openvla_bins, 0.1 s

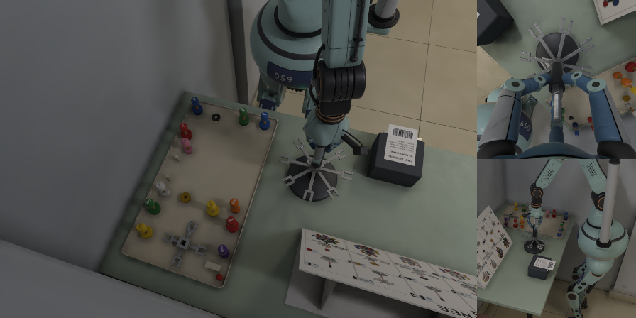R 197 -23 814, 8 46 88, -98 18 0, 20, tips 0 -18 146, 17 9 146, -14 9 146. Base. Camera 1677, -7 -45 -89

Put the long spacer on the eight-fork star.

128 128 128 128 128 128 9 128 128 128 128 128 128 128 128 128 128 128 128
